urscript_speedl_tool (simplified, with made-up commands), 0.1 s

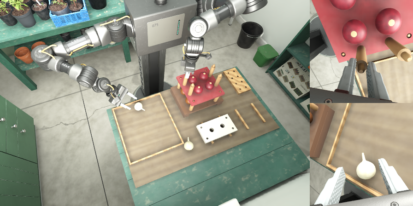R -136 932 511, 65 76 -7, -52 37 -77, 58. L 174 811 620, 0 100 0, -15 0 -99, 19. Base. Camera 1068, 0 88 48, 100 0 0

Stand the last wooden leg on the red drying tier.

right: speedl(in_tool([0.000, 0.000, 0.000, 0.00, 0.00, 0.00]), a=5)
right: rq_move(122)
left: speedl(in_tool([0.000, -0.005, -0.052, 0.00, 0.00, 0.00]), a=5)
left: rq_move(210)
set_base([0.000, 0.000, 0.00])
